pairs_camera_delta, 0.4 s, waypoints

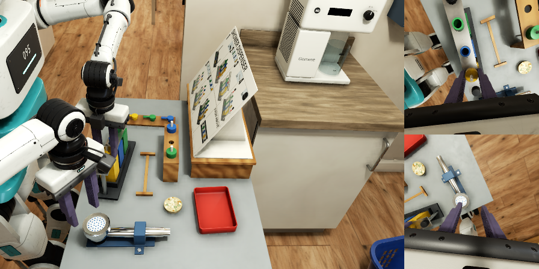R -264 170 722, -10 75 65, -52 52 -68, 50. L -276 51 944, -11 75 65, 98 18 -5, 32. Base. Camera 1638, 10 -75 -65

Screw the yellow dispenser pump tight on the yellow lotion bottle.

R: position x=+0 y=+0 z=+0 rotation rx=-0.1 ry=-0.1 rz=+0.1 | L: position x=+0 y=+0 z=+0 rotation rx=-5.5 ry=+40.7 rz=+35.3 grip=-10 | base forward=+0 left=+0 turn_left=+0.0
